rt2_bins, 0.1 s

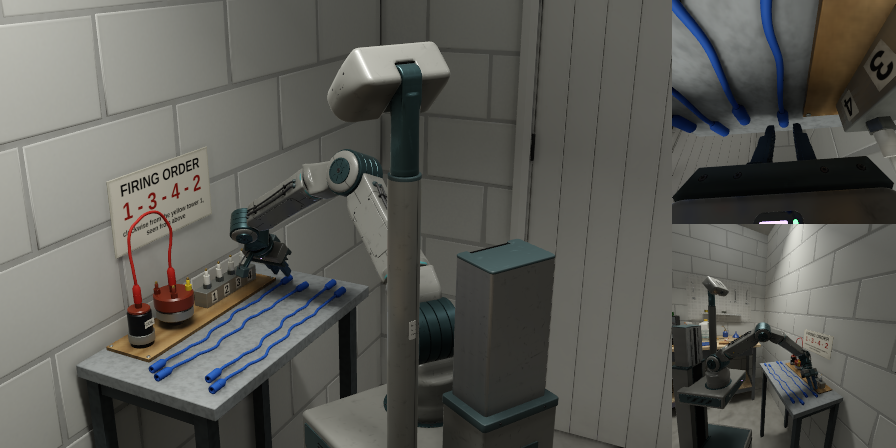R 712 -8 43, 33 -56 -76, 86 51 -1, 25. Base. Camera -1043 820 850, 82 -47 -33, -50 -87 -2

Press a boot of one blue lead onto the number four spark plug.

0 130 125 122 128 128 128 197 128 128 128
